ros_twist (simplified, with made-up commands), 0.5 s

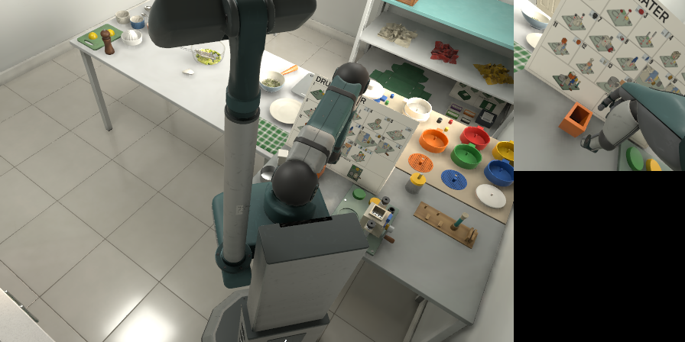R 451 -310 948, 9 9 -99, 64 -77 -1, 40, tips 15 9 124, 15 84 125, 6 44 74. Base. Camera -472 267 2150, 60 -19 -78, -21 -98 7

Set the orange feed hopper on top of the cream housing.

twist: {linear: {x: 0.031, y: 0.009, z: -0.017}, angular: {x: 0.00, y: 0.00, z: 0.05}}
gripper: {position: 0.039}
thumb: {thumb_x: 0.000, thumb_y: 0.000, thumb_z: 0.000}
index: {index_x: 0.000, index_y: 0.000, index_z: 0.000}
middle: {middle_x: 0.000, middle_y: 0.000, middle_z: 0.000}
cmd_vel: {linear: {x: 0.000, y: 0.000}, angular: {z: 0.000}}
